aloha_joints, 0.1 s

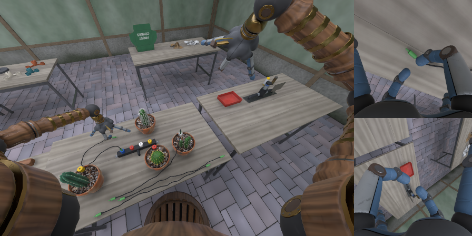R joints 52 93 -60 120 75 -99 98, 702 -220 619, 57 2 -82, 67 -58 46, 25, tips 0 -22 163, 144 0 159, 0 22 163, -144 0 159. L joints 73 80 -116 89 79 -64 30, 605 557 60, 0 0 -100, -99 -16 0, 25, tips 0 22 163, 146 0 157, 0 -22 163, -146 0 157. Torso joints 454. Base. Camera 113 4 893, 63 2 -77, 3 -100 0
[1.271, 1.395, -2.032, 1.549, 1.384, -1.114, 0.529, 0.13, 0.000, 0.022, 0.163, 0.146, 0.000, 0.157, 0.000, -0.022, 0.163, -0.146, 0.000, 0.157, 0.904, 1.617, -1.052, 2.088, 1.304, -1.730, 1.705, 0.13, 0.000, -0.022, 0.163, 0.144, 0.000, 0.159, 0.000, 0.022, 0.163, -0.144, 0.000, 0.159, 0.454, 0.000, 0.000, 0.000]

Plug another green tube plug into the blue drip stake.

[1.253, 1.354, -2.059, 1.505, 1.355, -1.073, 0.534, 0.13, 0.000, 0.022, 0.163, 0.146, 0.000, 0.157, 0.000, -0.023, 0.163, -0.147, 0.000, 0.156, 0.905, 1.616, -1.053, 2.089, 1.303, -1.730, 1.705, 0.13, 0.000, -0.023, 0.163, 0.147, 0.000, 0.157, 0.000, 0.023, 0.163, -0.147, 0.000, 0.157, 0.454, 0.000, 0.000, 0.000]
